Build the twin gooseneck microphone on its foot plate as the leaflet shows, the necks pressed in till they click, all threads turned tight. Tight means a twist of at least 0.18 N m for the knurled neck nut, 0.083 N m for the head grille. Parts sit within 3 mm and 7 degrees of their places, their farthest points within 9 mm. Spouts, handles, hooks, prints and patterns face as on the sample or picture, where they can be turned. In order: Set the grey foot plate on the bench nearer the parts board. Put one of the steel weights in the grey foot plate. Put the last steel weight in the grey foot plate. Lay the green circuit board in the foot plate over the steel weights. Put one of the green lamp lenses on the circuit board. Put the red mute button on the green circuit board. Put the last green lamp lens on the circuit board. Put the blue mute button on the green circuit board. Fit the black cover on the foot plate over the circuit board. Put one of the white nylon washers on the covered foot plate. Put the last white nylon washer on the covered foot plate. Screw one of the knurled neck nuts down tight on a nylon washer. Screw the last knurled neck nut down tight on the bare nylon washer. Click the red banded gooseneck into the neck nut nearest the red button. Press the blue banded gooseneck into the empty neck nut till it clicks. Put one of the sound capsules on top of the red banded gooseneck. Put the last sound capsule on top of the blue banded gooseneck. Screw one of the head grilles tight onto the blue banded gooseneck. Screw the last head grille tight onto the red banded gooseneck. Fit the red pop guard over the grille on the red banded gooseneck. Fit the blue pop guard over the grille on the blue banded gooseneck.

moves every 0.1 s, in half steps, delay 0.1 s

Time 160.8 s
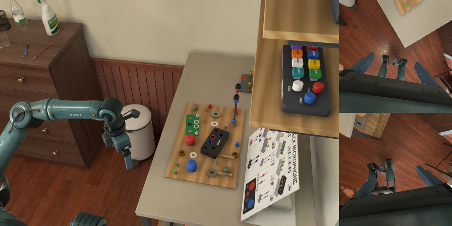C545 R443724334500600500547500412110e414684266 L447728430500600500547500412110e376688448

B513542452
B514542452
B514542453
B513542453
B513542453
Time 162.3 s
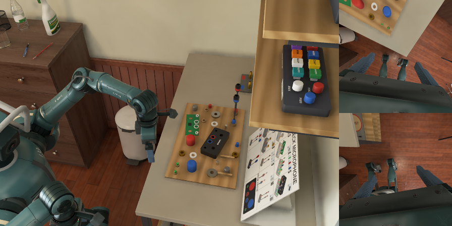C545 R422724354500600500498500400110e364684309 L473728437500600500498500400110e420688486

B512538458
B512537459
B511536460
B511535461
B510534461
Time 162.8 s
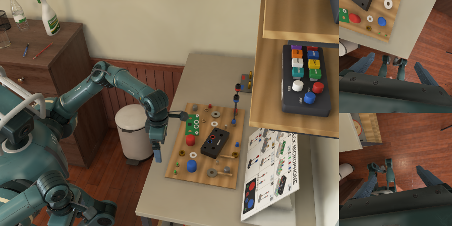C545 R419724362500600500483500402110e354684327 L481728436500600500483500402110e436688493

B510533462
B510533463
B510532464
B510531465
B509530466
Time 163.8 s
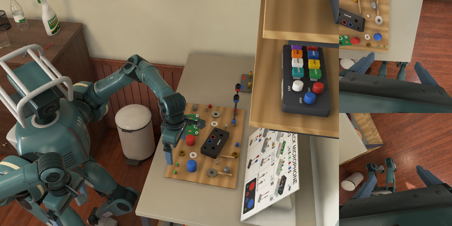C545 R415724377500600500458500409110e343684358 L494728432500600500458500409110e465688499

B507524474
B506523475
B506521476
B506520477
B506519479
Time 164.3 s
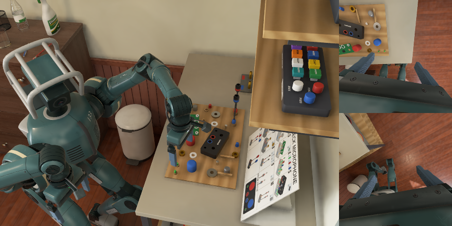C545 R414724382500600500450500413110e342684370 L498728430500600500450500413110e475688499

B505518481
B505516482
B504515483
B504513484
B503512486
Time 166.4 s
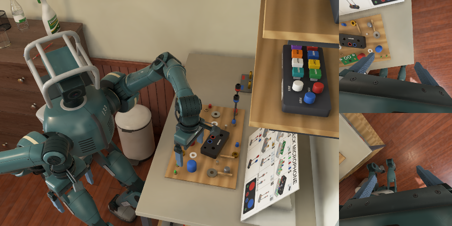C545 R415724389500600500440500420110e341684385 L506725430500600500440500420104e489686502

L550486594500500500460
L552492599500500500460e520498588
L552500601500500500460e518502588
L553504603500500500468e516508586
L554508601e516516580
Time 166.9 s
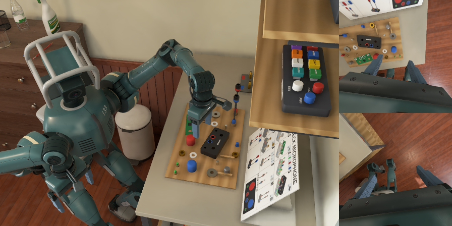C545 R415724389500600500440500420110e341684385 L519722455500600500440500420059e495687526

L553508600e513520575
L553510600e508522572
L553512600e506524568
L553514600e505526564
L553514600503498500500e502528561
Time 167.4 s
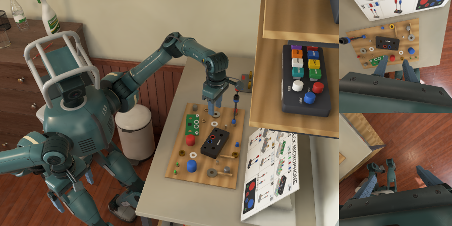C545 R415724389500600500440500420110e341684385 L534725481500600499440500420041e498693545

L553516600503492500500e500528554
L553518600501486499500e498526551
L552518599501476499500
L552516599500468497500
L553518597499464493500
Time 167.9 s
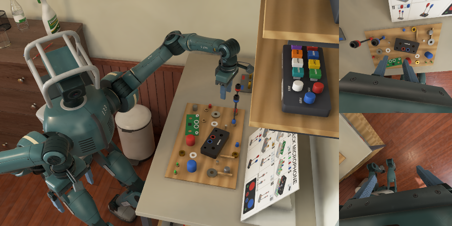C545 R415724389500600500440500420110e341684385 L548729508500600500451500413041e497701558

L554518596496464487500
L556518594496464484500
L556520594496466484500
L554522596497466483500
L556522597498466482500
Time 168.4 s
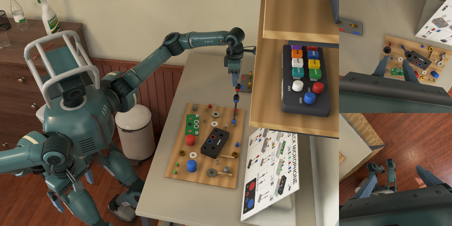C545 R415724389500600500440500420110e341684385 L562735533512599498481500402041e495709569

L554522599500464480500e495540528
L553526597501464482500
L553528597501466482500
L554528596503466483500
L553536594504466482500
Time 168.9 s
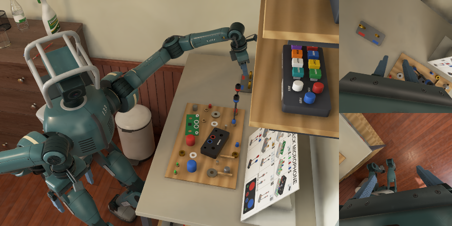C545 R415724389500600500440500420110e341684385 L577741559528596503513500401041e494717575

L550546592506468483500
L544562583506472486500
L539576572504476487500
L529590554504482490500
L519592535503486491500
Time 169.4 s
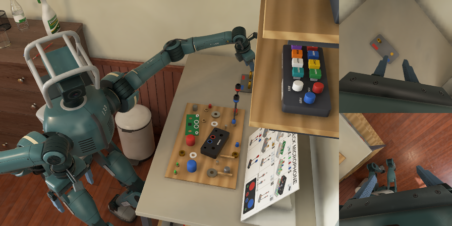C545 R415724389500600500440500420110e341684385 L588757580537591516539500408041e495724576

L511578517501492496500
L504556507500496497500
L501528501
hold
hold
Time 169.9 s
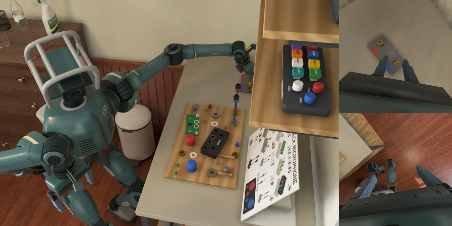C545 R415724389500600500440500420110e341684385 L591772584539590519544499410041e494728578

hold
hold
L499506490
L500514483
L500528486
L500538494
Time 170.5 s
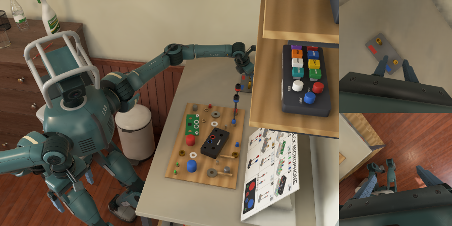C545 R415724389500600500440500420110e341684385 L590774582539590519544500410041e494729578

L500546500
L500546500500500500500
L500538500
L499528501e500514503
L499516501
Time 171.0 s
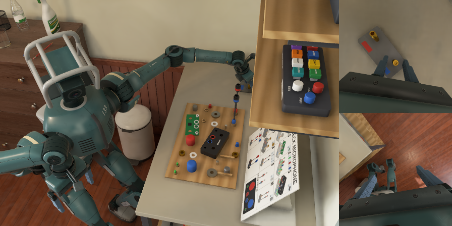C545 R415724389500600500440500420110e341684385 L591785581539590519544500410041e495732578

hold
hold
L501498499500500500460
L500500500
hold
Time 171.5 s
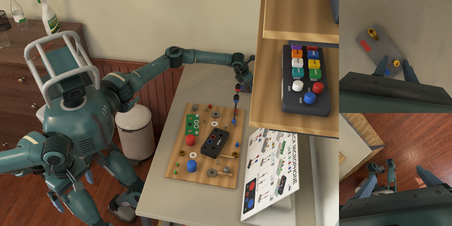C545 R415724389500600500440500420110e341684385 L591786581539590519544500410033e494732578

hold
L501500499
hold
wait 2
L500494500
L500486500
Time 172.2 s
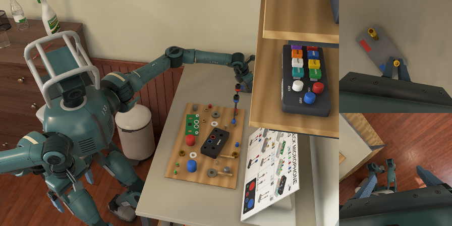C545 R415724389500600500440500420110e341684385 L590786581539590519544500410014e494732578

L500474500
L501464499
L501462499
L500470500
L500482500
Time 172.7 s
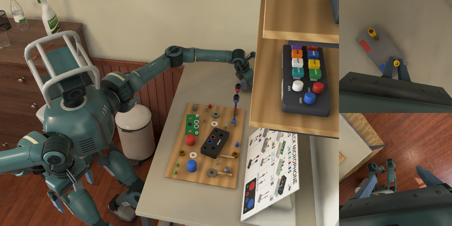C545 R415724389500600500440500420110e341684385 L591780581539590518544499410014e494731578

hold
L499496499503500500500
hold
hold
L500486500
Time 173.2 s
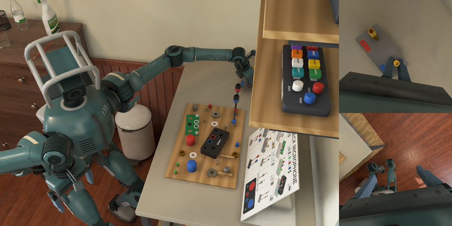C545 R415724389500600500440500420110e341684385 L590779581539590519544500410014e494731578

L500474500
L499462499
L493458499
L480464497
L465474496
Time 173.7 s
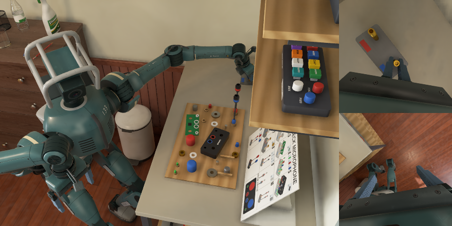C545 R415724389500600500440500420110e341684385 L589772581539590519544500410014e493730579

L446486492
L432496489
L418506486
L405514485
L397516485
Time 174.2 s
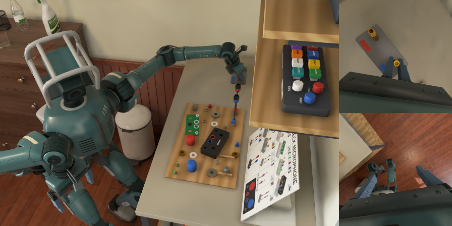C545 R415724389500600500440500420110e341684385 L573771579539590519544500410014e480742591

L394516485
L392518484e428558527
L395518484e429556520
L408518485e435546515
L419520488e441536512
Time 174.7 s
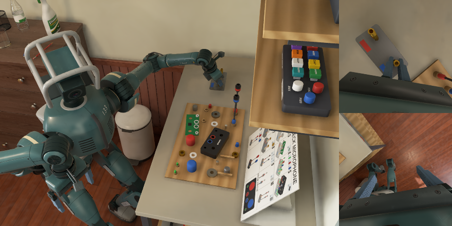C545 R415724389500600500440500420110e341684385 L545776575539590519544500410014e461756598

L436524491e451528507
L453528493
L473526496
L486524497
hold
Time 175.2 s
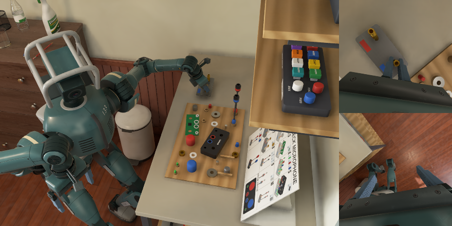C545 R415724389500600500440500420110e341684385 L533783573539590519544500410014e451761599

L499502499
L500496500
hold
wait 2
L500500500
L500504500
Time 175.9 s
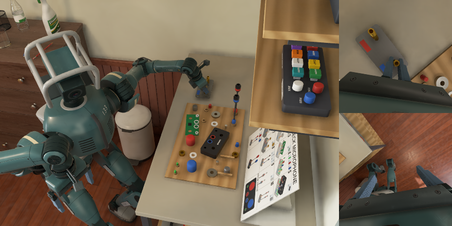C545 R415724389500600500440500420110e341684385 L533784573539590519544500410014e451761600

L500506500
L497506500
L497508500
L500508500e496508499
L500496500
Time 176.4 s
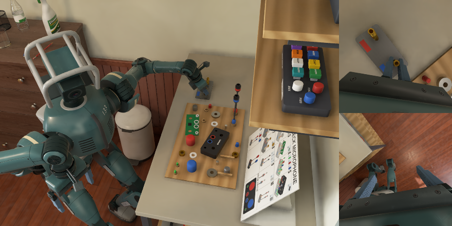C545 R415724389500600500440500420110e341684385 L532786573539590519544500410014e450762599

hold
hold
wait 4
L500500500
L500504500501500499516
L500506500
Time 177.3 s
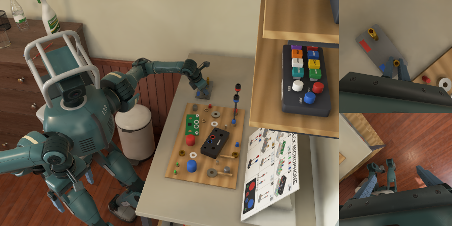C545 R415724389500600500440500420110e341684385 L533786573539590519544500410014e450762599

hold
hold
hold
hold
R500498500 L500498500e500492503
R500492500e500492500 L500492500e500486503
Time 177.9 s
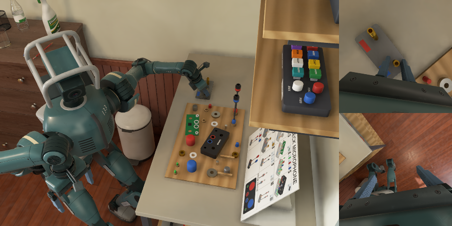C545 R415724389500600500440500420110e341684385 L533787573539590520544500410030e450761600

R500482500e500482500 L500482500e500480500
R500472500e500472500 L500472500e500472500
R500464500e500464500 L500464500e500462500
R500456500e500458500 L500456500e500456500
R500448500e501454501 L500448500e503454500
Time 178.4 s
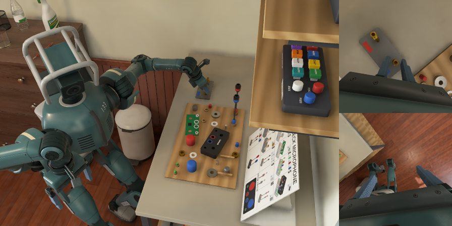C545 R415717389500600500440500420110e341676385 L533780573539590520544500410030e450753600

R500448500e501454504 L500446500e503454500
R500452500e500456503 L500452500e503456500
R500458500e500458500 L500458500e500458500
R500458500e500458500 L500460500e500458500
R500460500e499460499 L500462500e500460500
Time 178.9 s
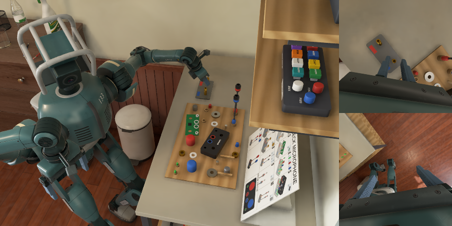C545 R415705389500600500440500420110e341665385 L533767573539590520544500410030e451741600

R500458500e500460500 L500460500e500460500
R500460500e500460500 L500460500e500460500
R500462500e500460500 L500460500e500460500
R500462500e499460499 L500462500e500460500
R500458500e500458500 L500458500e500458500
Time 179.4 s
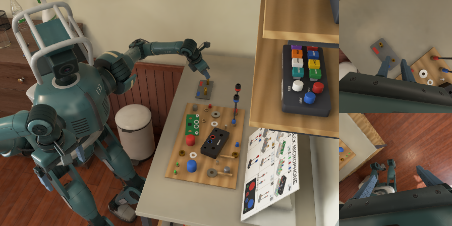C545 R415694389500600500440500420110e341654385 L533757573539590520544500410030e451731600

R500458500e500458500 L500458500e500458500
R500460500e500458500 L500460500e500458500
R500460500e500458500 L500460500e500458500
R500458500e500458500 L500456500e500458500
R500456500e500458500 L500456500e500458500
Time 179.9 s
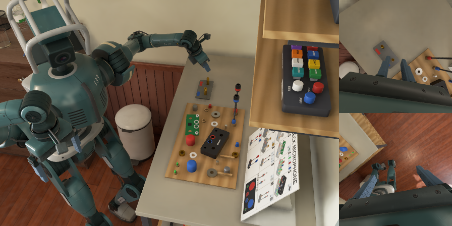C545 R415683389500600500440500420110e341643385 L533746573539590520544500410030e451719600

R500456500e500458500 L500458500e500458500
R500460500e500458500 L500460500e500458500
R500462500e499460499 L500462500e500458500
R500462500e499460499 L500460500e500458500
R500458500e500458500 L500458500e500458500
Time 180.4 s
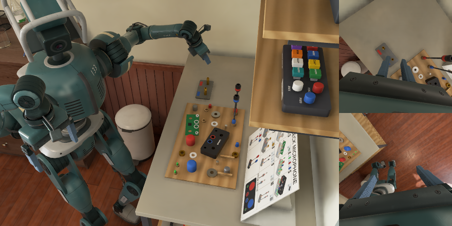C545 R415672389500600500440500420110e341632385 L533735573539590520544500410030e450708600

R500458500e500458500 L500458500e500458500
R500458500e500458500 L500460500e500458500
R500464500e499460499 L500464500e497460500
R500472500e499464496 L500472500e496464499
R500484500e500476497 L499482499e497476500
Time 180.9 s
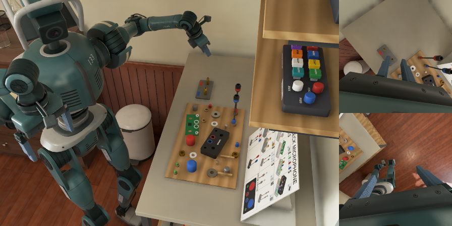C545 R415661389500600500440500420110e341621385 L533724573539590520544500410030e450698600

R500494500
R500498500
hold
hold
hold
